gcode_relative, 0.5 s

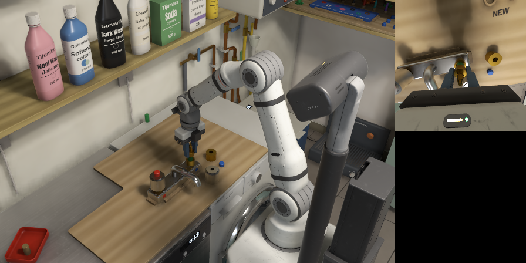R 511 -43 110, -1 0 -100, -12 -99 0, 28. Base. Camera -306 886 1147, 51 -61 -61, -77 -64 0

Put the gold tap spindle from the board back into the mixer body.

G91 G1 X0.2 Y0.1 Z-9.0 A0.0 B0.0 C0.0 S0.0
